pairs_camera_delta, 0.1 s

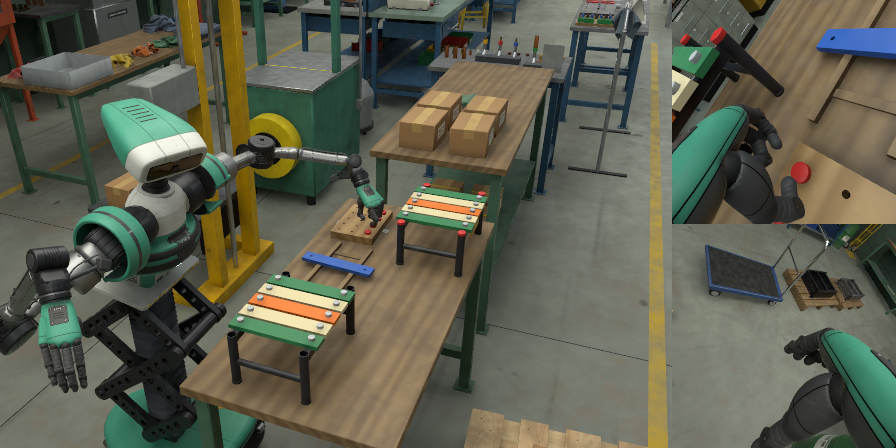R -519 284 1316, 2 87 49, 36 45 -82, 96, tips 15 -12 123, 21 106 124, 4 106 125, -13 107 122, -28 104 102. L 113 -1 2309, 1 88 48, -57 -38 73, 20, tips 17 -22 106, 17 -71 108, 6 -44 74, -10 -40 66, -21 -39 60. Base. Camera 1179, -2 -88 -48

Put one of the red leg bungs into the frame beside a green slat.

R: position x=+0 y=+0 z=+0 | L: position x=+0 y=+11 z=+12 rotation rx=+0.2 ry=+0.0 rz=-0.1 grip=+1 thumb thumb_x=+1 thumb_y=+0 thumb_z=+1 index index_x=+0 index_y=+0 index_z=+0 middle middle_x=+0 middle_y=+0 middle_z=+0 ring ring_x=+0 ring_y=+0 ring_z=-1 little little_x=+0 little_y=+0 little_z=+0 | base forward=+0 left=+0 turn_left=+0.0
